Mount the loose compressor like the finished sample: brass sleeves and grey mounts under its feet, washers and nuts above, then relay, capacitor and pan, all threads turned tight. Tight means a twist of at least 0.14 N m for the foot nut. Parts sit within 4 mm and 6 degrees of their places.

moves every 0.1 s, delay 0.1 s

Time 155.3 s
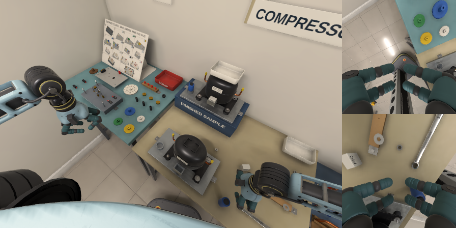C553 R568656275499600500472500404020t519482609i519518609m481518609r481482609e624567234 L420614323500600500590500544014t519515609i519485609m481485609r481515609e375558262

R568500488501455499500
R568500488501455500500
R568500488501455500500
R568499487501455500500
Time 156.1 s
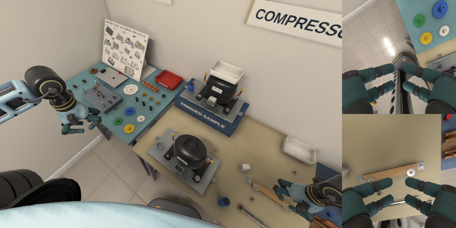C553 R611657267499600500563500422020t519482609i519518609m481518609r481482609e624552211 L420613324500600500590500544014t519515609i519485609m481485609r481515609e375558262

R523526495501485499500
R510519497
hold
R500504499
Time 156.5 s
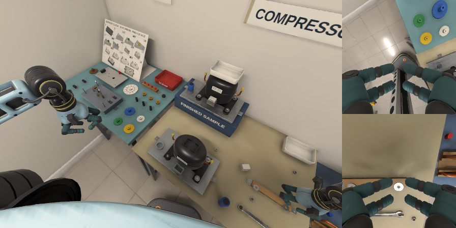C553 R621665265499600500579501439020t519482609i519518609m481518609r481482609e624553213 L420613324500600500590500544014t519515609i519485609m481485609r481515609e374558262

hold
hold
hold
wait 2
R499499499
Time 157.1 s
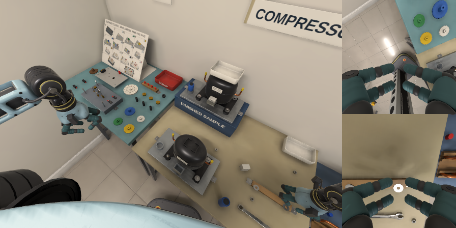C553 R621665265500600500579500439020t519482609i519518609m481518609r481482609e625554214 L420613324500600500590500544014t519515609i519485609m481485609r481515609e374558262

hold
R499499499
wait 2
R499509499
R498517500
R498522500
R498521500
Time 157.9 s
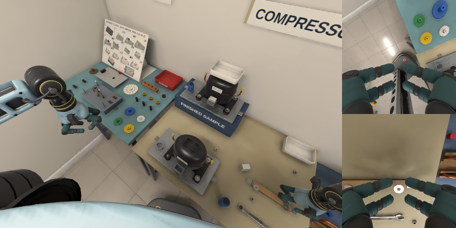C553 R620667265500600500579500439020t519482609i519518609m481518609r481482609e625555215 L420613324500600500590500544014t519515609i519485609m481485609r481515609e375558262

R499514499
hold
hold
hold
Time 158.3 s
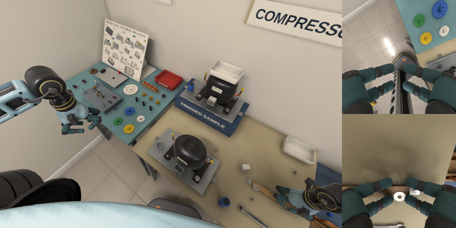C553 R620673265500600500579500439020t519482609i519518609m481518609r481482609e625558218 L420613324500600500590500544014t519515609i519485609m481485609r481515609e374558262

hold
hold
Rt500505500i500495500m500495500r500505500
hold
Rt500505500i500495500r500505500
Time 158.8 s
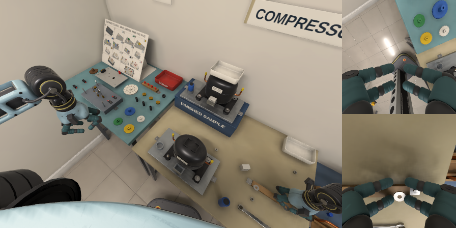C553 R620673265500600500579500439018t519483609i519517609m481517609r481483609e625558218 L420614324500600500590500544014t519515609i519485609m481485609r481515609e375558262

Rt500505500i500495500m500495500r500505500
Rt500505500i500495500m500501500r500499500
Rt500505500i500495500m500500499r500500499
Rt500505500i500495500
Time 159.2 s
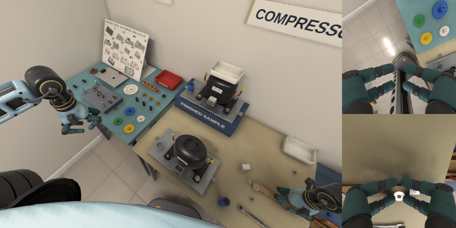C553 R620673265500600500579500439003t519491609i519510609m481515609r481485609e625558218 L420614324500600500590500544014t519515609i519485609m481485609r481515609e375558262

Rt500504500i500495500
Rt500500499i500498498m500497499r500503499
hold
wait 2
R500495500t500502499i500498498m500496498r500505498
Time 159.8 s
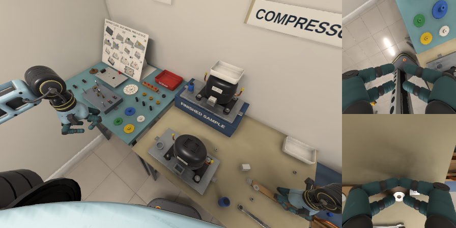C553 R620673265500600500579500439000t519493608i519507608m481515609r481485609e625558218 L420614324500600500590500544014t519515609i519485609m481485609r481515609e375558262

R500485499
R498470502t500501499
R495454507t500499500i500500499m500497499r500503499
R488451519500498500500r500502498
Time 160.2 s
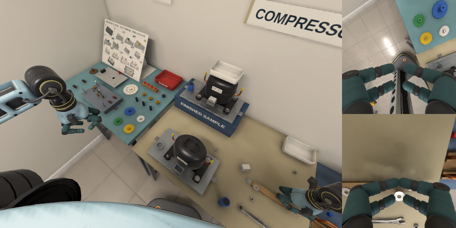C553 R620667266500600500579500439000t519493608i519507608m481515609r481486609e625556216 L420613324500600500590501544014t519515609i519485609m481485609r481515609e374558262

R478459534500495500500
R469473548499493500500t500501499i500499499m500496497r500504497
R464486557499493500500t500502499i500498499m500496497
R462494561500493500500e502524551
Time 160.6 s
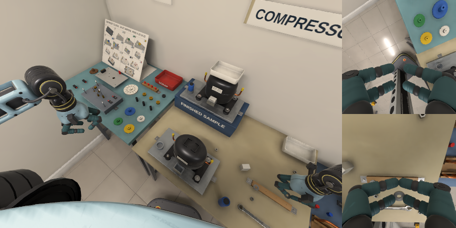C553 R613655277500600500582500443000t519493608i519507607m481515609r481486609e625554215 L420613324500600500590500544014t519515609i519485609m481485609r481515609e375558263

R461497562500493500500e499521557
R461498562501493500500t500500501i500499500m500497498r500503498
R461498562501492500500i500499500
R459498561501492500500i500499500
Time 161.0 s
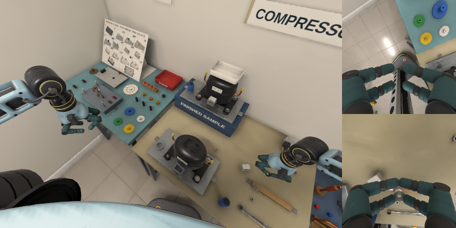C553 R601655296500600500586500449000t519493608i519507608m481515609r481486609e625561232 L420613323500600500590500544014t519515609i519485609m481485609r481515609e374558262

R456498559501492500500
R451498555501493500500t500501498i500498498m500496497r500504497
R447499550501493500500
R443499544501492500500t500500499i500500499m500497499r500503499
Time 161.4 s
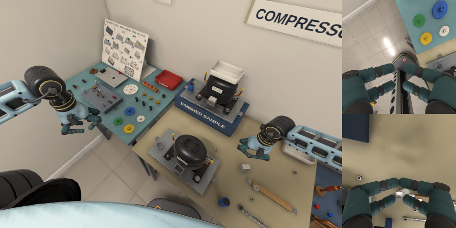C553 R587655315500600500590500457000t519493608i519507608m481515609r481486609e620567251 L420613323500600500590500544014t519515609i519485609m481485609r481515609e375558262

R439498539501492500500
R435498533501492500500
R432499526501492500500t500501500i500499500m500496498r500504498
R430499521501492500500i500498499m500496497r500504497
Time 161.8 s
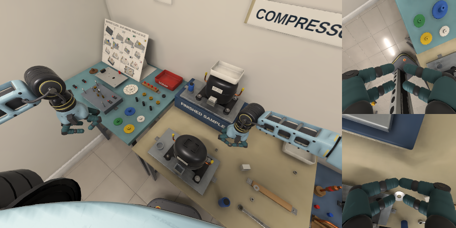C553 R568654328500600500593500465000t519493608i519507607m481515609r481486610e609571267 L420613323500600500590500544014t519515609i519485609m481485609r481515609e375558262

R429499517501493500500e456506537
R428499514501493500500i500498499
R428499512501493500500i500499500m500498498r500503498
R428499512501493500500i500499500
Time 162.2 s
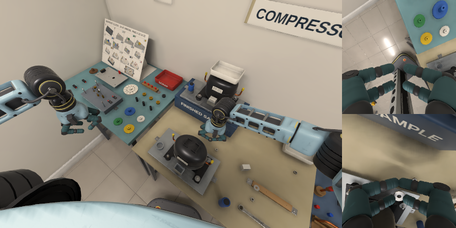C553 R545654334500600500596500472000t519493608i519507607m481515609r481486609e596574279 L420613323500600500590500544014t519515609i519485609m481485609r481515609e375558261

R428498512501493500500i500499500
R430501511501493500500i500500499
R433505508501493501500
R446512504501494501500m500497499
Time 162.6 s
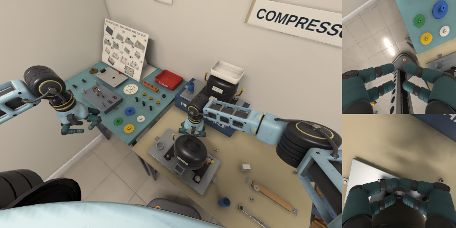C553 R523654338501600500598499480000t519493608i519507608m481515609r481486609e578576288 L420613323500600500590500544014t519515609i519485609m481485609r481515609e375558261

R467520499i500498499m500496498r500504498
R486521496
R497515496r500504497
Ri500499500m500497498r500502498
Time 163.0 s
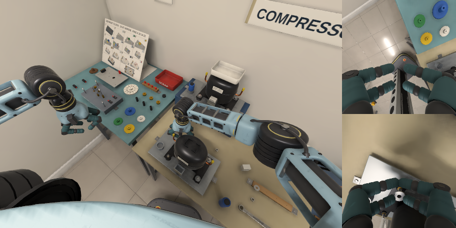C553 R512659339500600500599500484000t519493608i519507607m481515609r481486609e565579289 L420613323500600500590500544014t519515609i519485609m481485609r481515609e375558261

hold
hold
Rr500503499
hold
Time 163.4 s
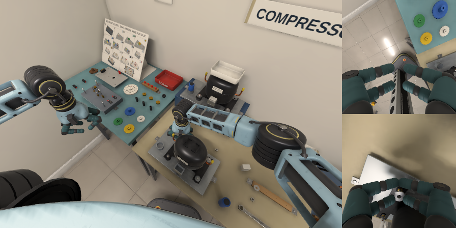C553 R512661338500600500599500484000t519493608i519507608m481515609r481485609e564580289 L420613323500600500590500544014t519515609i519485609m481485609r481515609e375558261

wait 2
R502499499
hold
R502499498
hold
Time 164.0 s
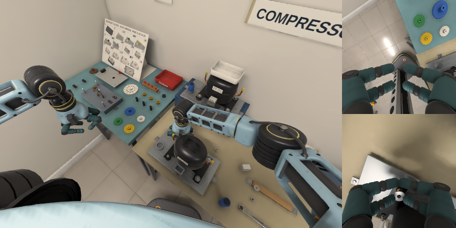C553 R512661338500600500599500484000t519493608i519507608m481515609r481486609e565580289 L420613323500600500590500544014t519515609i519485609m481485609r481515609e375558261

hold
hold
hold
R500502497
R500506495
